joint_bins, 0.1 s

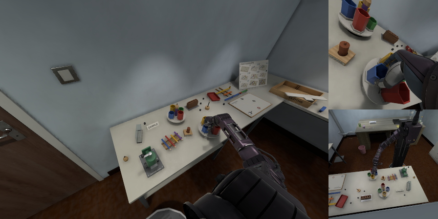R joints -8 50 18 78 45 -52 9, 397 -555 96, 0 1 -100, 88 -47 0, 25, tips 12 13 104, 12 65 105, 5 38 53, -8 36 47, -18 36 42. Torso joints 761. Base. Head -31 42. Camera 122 -46 709, 64 -38 -67, -51 -86 0

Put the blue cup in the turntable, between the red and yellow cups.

131 123 133 128 125 124 122 33 127 123 129 128 133 129 128 128 128 128 128 128 128 128 128 128 128 128 128 128 128
